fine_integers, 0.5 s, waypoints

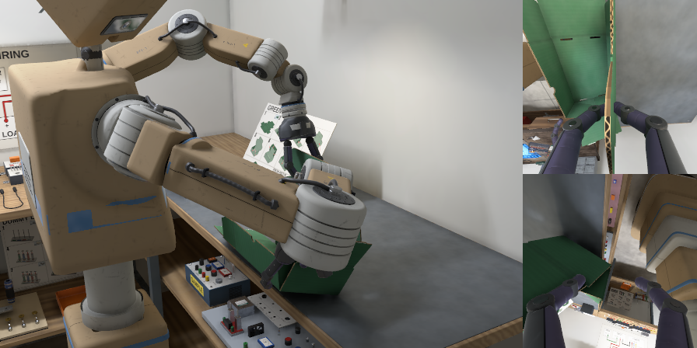R 322 -171 115, 12 57 -81, -97 -11 -22, 74, tips 0 -45 146, 0 46 147. L 481 26 232, 0 -29 -96, 100 -1 1, 0, tips 0 11 144, 0 -2 144. Base. Camera -185 -1086 659, 42 85 -30, 89 -45 -2
32228,-17103,11513,-19641,16444,3884,7384,0,-4476,14570,0,4568,14681,48103,2559,23167,20714,20464,-3068,0,0,1099,14417,0,-173,14365,0,0,0

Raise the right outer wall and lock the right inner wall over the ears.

32300,-12951,12941,-21560,14462,1502,7717,0,-4724,14633,0,4543,14660,47967,2485,22882,20746,20467,-3140,0,0,-1324,13072,0,3020,11986,-1,1,2
